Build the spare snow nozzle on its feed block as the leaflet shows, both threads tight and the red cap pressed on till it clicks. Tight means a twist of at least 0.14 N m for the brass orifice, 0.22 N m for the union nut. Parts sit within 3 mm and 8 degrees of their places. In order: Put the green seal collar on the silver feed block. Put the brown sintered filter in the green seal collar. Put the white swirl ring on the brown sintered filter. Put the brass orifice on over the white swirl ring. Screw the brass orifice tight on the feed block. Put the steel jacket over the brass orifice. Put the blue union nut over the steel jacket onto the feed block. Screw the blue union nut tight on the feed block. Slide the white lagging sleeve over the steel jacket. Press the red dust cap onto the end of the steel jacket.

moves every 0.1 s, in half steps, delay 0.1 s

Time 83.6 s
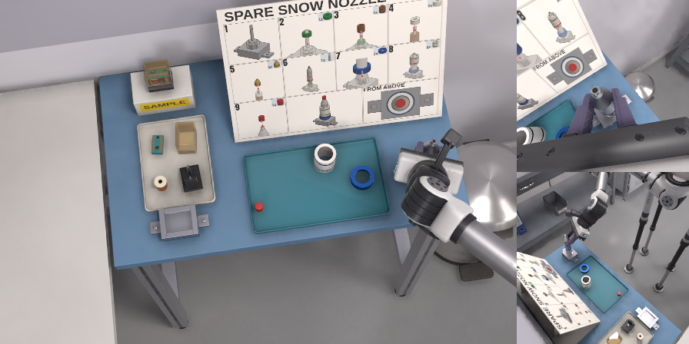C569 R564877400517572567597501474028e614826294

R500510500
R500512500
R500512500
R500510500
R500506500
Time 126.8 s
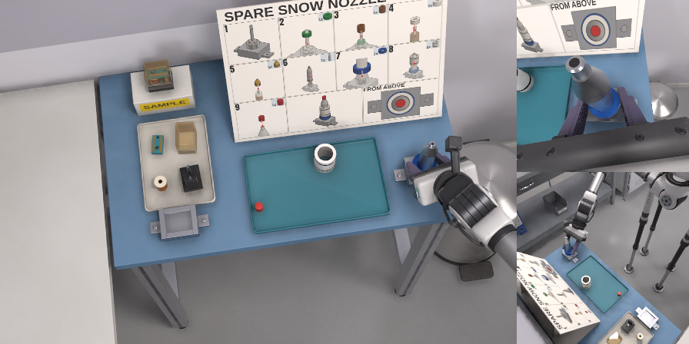C569 R563892401485574566597500523045e617830287

R506500500498574501500
R506500500498580501500
R504500499501582502500
R504500499501578502500
R503502497501574502500
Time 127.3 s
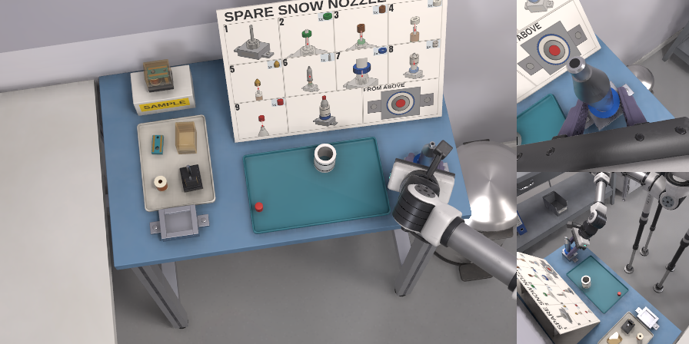C569 R564892400530574561590499457045e610833307

R502502499501558502500
R502502499501538502514
R500502500500520503512
hold
hold
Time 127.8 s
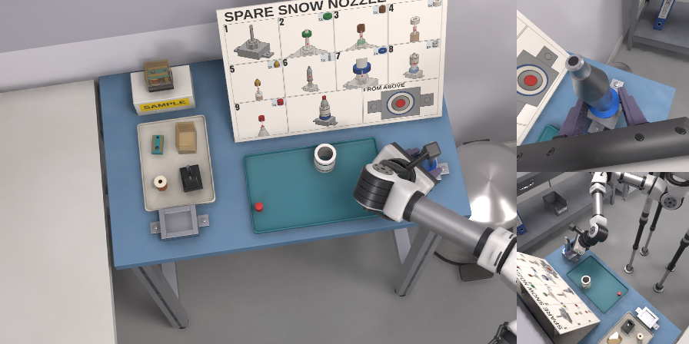C569 R565892400550574545567499426059e604834317

hold
hold
hold
hold
hold
hold
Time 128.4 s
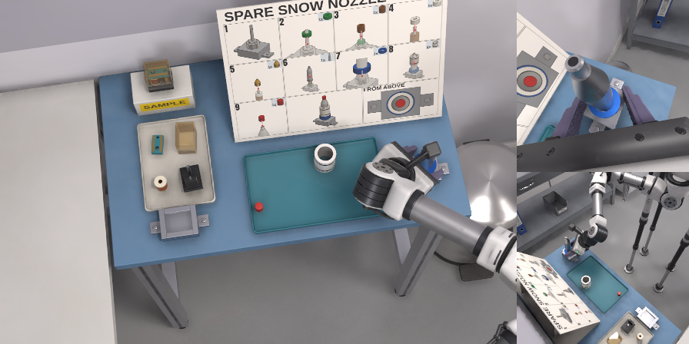C569 R565892400550574545568499426057e604834317

hold
R500500500500490500500
R500500500500478500500e513488475
R498498501500458500500
R497498503500440500500
R497498503500428500500
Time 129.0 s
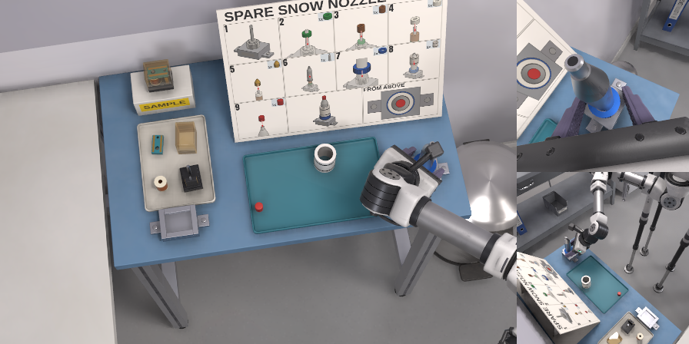C569 R564892400539574555582499443057e609832308

R497500500500422500500
R496500501501418502500e535500409
R496500501501418502500
R497500500500426500500
R496500498500434500500e501466467
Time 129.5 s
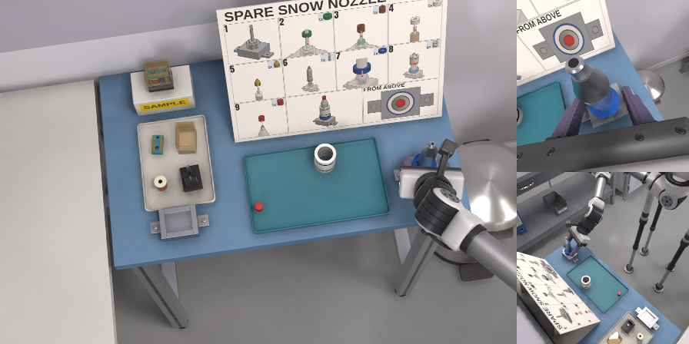C569 R563893400491574566599499515057e617831288

R497498500501440502500
R498498501501442502500e511536485
R498500501501442502500e516596497
R496500498500436500500e511616509
R496502495500428500500
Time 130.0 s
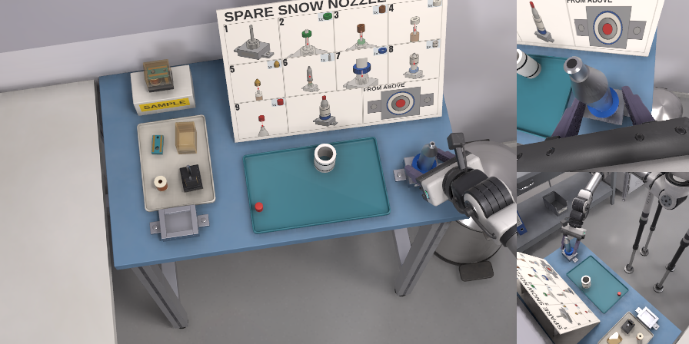C569 R562892400457574552577500563057e619843286

R493500495500420500500
R495502497500418500500
R496502495500420500500
R498500494500424500500
R498500494500436500500
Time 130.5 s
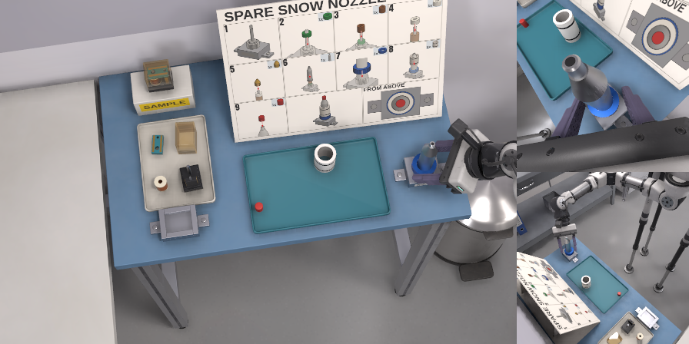C569 R561892399434573516524500597057e613856303

R497500497500456500500
R499500498500474500477
R500500500
hold
hold
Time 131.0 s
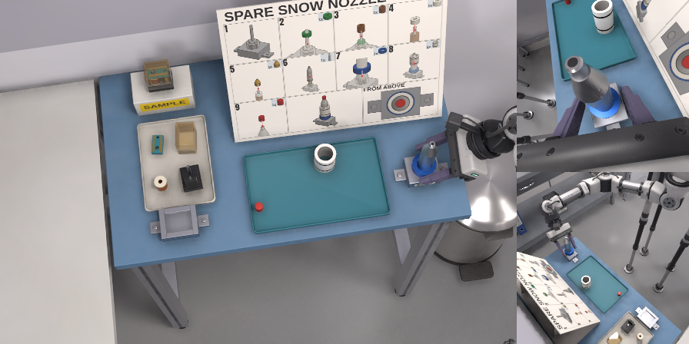C569 R561892399431573496495500600057e608856311

hold
hold
R500500500500504500500
R500500500500510500500
R500500500500522500500
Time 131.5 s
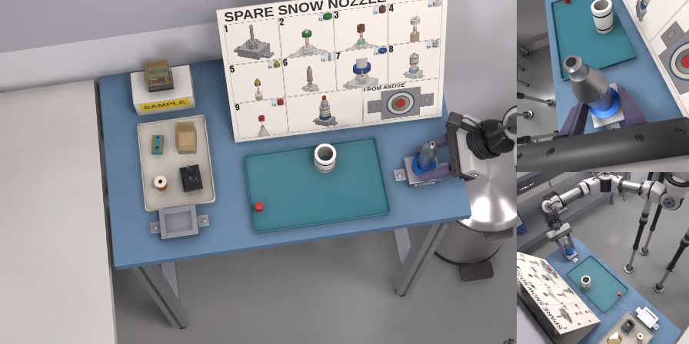C569 R561892399431573498497500600045e609856310

R501500502500538500500
R503500503500554500500
R503500503499564498500
R504500505499570498500
R505500503500572500500
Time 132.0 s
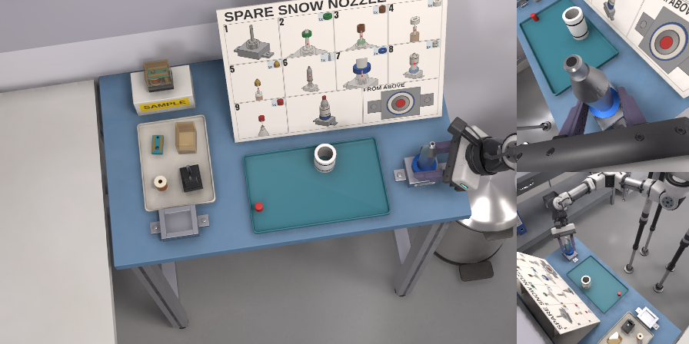C569 R561892400439573530545501589045e616854294

R505500503502572499500
R507500505499572498500
R505500503499568498500
R507500502500562500500
R506500500500550500500
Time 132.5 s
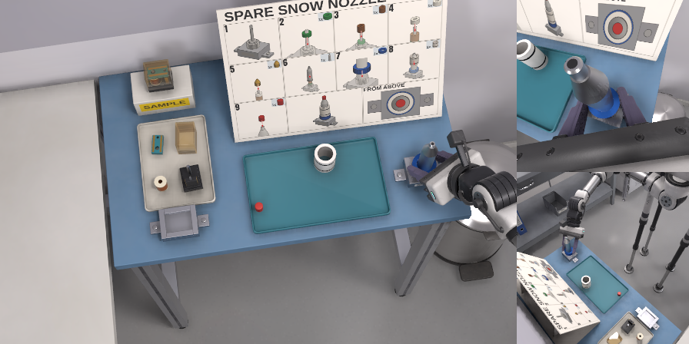C569 R562892401468574560589500546044e618834285

R504498499500534500500
R502498499500520500500
R502498499
hold
hold
